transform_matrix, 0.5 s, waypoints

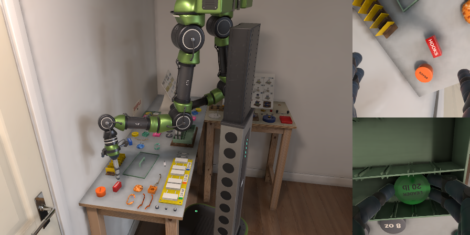R 281 -115 26, -1 1 -100, -27 96 1, 43, tips 0 -30 145, 12 29 146, -12 30 146. L 370 467 143, 30 -16 -94, -82 45 -34, 126, tips 0 75 145, 12 -74 147, -12 -74 147. Base. Camera -384 1289 893, 40 -81 -42, -90 -44 -1
right matrix: -0.963 -0.268 -0.007 0.281 -0.268 0.963 0.007 -0.115 0.005 0.009 -1.000 0.026; gripper: 0.043; thumb: 0.000 -0.030 0.145; index: 0.012 0.029 0.146; middle: -0.012 0.030 0.146
left matrix: -0.480 -0.825 0.300 0.370 -0.877 0.451 -0.163 0.467 -0.001 -0.341 -0.940 0.143; gripper: 0.126; thumb: 0.000 0.075 0.145; index: 0.012 -0.074 0.147; middle: -0.012 -0.074 0.147
base: 0.000 0.000 0.000

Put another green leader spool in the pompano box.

right matrix: -0.963 -0.268 -0.007 0.280 -0.268 0.963 0.007 -0.114 0.005 0.009 -1.000 0.031; gripper: 0.050; thumb: 0.000 -0.034 0.145; index: 0.012 0.033 0.147; middle: -0.012 0.033 0.147
